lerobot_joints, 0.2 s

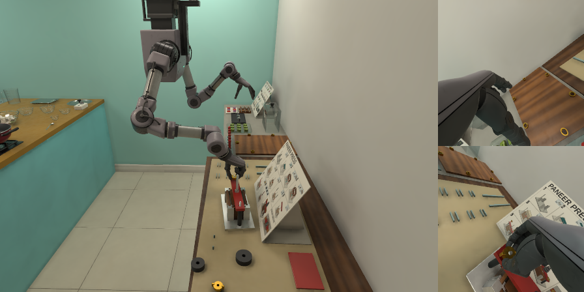R joints -18 45 104 59 -47 -26, 384 -431 136, -1 0 -100, 88 48 0, 21, tips 14 28 124, 22 64 125, 5 65 125, -11 40 62, -27 38 56. L joints 8 3 131 3 -101 2, 449 280 335, 0 0 -100, -100 0 0, 96, tips 15 12 123, 26 -105 124, 5 -106 125, -16 -106 122, -40 -102 103. Torso joints 683. Base. Camera 364 -1521 788, -4 91 -41, 100 5 0
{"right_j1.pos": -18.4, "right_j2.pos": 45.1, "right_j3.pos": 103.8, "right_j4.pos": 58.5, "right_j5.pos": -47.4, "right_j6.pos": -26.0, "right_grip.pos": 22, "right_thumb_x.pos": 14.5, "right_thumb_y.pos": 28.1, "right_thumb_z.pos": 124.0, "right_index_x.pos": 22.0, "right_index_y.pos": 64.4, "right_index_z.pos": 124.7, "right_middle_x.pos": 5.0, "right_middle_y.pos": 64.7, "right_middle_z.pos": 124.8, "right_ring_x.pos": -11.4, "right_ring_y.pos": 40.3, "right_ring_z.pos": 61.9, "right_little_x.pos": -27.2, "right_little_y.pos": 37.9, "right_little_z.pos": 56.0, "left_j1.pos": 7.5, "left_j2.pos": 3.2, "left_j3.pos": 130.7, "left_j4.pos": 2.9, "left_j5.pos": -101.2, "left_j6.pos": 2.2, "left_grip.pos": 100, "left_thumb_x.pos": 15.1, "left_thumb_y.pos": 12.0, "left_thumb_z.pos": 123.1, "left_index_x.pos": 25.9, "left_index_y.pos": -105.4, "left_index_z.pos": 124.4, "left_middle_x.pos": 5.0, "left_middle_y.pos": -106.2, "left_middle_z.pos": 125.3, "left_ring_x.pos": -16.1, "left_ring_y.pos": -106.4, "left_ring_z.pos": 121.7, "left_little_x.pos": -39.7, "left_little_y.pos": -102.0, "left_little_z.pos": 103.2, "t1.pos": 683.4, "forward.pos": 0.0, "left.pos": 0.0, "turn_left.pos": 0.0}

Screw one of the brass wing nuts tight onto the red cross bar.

{"right_j1.pos": -20.7, "right_j2.pos": 40.2, "right_j3.pos": 106.6, "right_j4.pos": 39.0, "right_j5.pos": -45.2, "right_j6.pos": -2.2, "right_grip.pos": 7, "right_thumb_x.pos": 16.5, "right_thumb_y.pos": 45.6, "right_thumb_z.pos": 119.0, "right_index_x.pos": 21.0, "right_index_y.pos": 56.3, "right_index_z.pos": 122.6, "right_middle_x.pos": 5.0, "right_middle_y.pos": 56.2, "right_middle_z.pos": 121.8, "right_ring_x.pos": -11.4, "right_ring_y.pos": 40.3, "right_ring_z.pos": 58.9, "right_little_x.pos": -27.1, "right_little_y.pos": 37.9, "right_little_z.pos": 54.6, "left_j1.pos": 7.6, "left_j2.pos": 3.2, "left_j3.pos": 130.7, "left_j4.pos": 2.9, "left_j5.pos": -101.2, "left_j6.pos": 2.1, "left_grip.pos": 100, "left_thumb_x.pos": 15.0, "left_thumb_y.pos": 12.0, "left_thumb_z.pos": 123.1, "left_index_x.pos": 25.9, "left_index_y.pos": -105.4, "left_index_z.pos": 124.4, "left_middle_x.pos": 5.0, "left_middle_y.pos": -106.2, "left_middle_z.pos": 125.3, "left_ring_x.pos": -16.1, "left_ring_y.pos": -106.4, "left_ring_z.pos": 121.7, "left_little_x.pos": -39.7, "left_little_y.pos": -102.0, "left_little_z.pos": 103.2, "t1.pos": 683.4, "forward.pos": 0.0, "left.pos": -0.1, "turn_left.pos": 0.0}
